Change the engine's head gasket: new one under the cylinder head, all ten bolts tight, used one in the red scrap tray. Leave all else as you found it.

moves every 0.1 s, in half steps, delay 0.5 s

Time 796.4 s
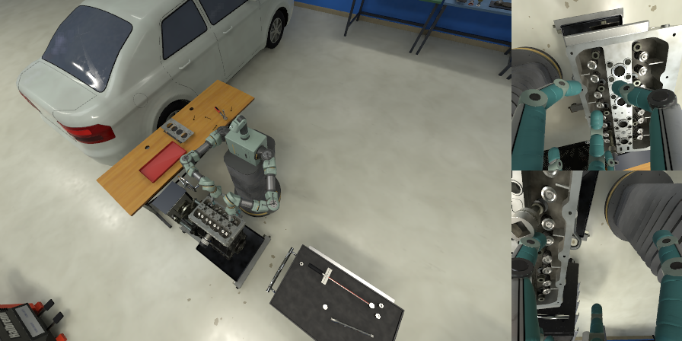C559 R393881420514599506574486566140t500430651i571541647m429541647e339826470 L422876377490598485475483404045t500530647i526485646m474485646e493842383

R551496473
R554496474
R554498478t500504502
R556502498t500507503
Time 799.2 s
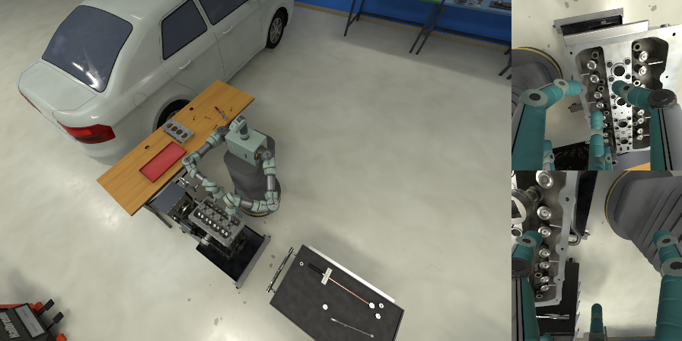C559 R400882417513599505575486564142t500419647i571541647m429541647e344826465 L422876377490598485475483405045t500530647i526485646m474485646e493842383

R448492485
R483492472t500500499
R519494472t500502501
R546496475
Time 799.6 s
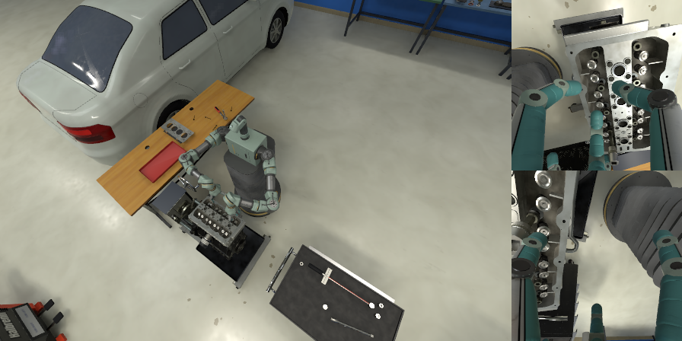C559 R390882423514599505575486565142t500421648i571541647m429541647e336826473 L422876377490598485475483405045t500530647i526485646m474485646e493842383

R550496475
R549498473
R554498476
R558502498t500506502
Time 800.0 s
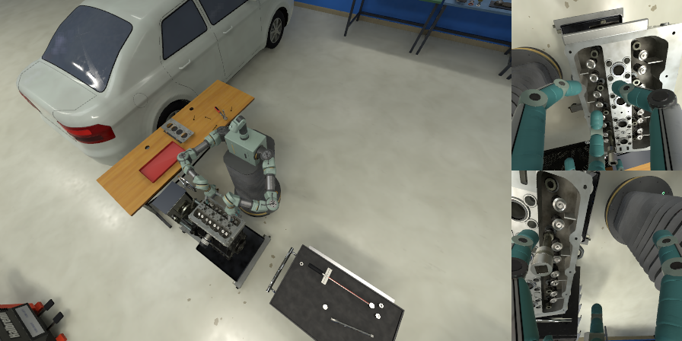C559 R385881419514599506575486564142t500417646i571541647m429541647e336826473 L421876377490598485475483405045t500530647i526485646m474485646e493842383

R552506521t500506502
R520504534t500501500
R481500534t500499500
R453496531
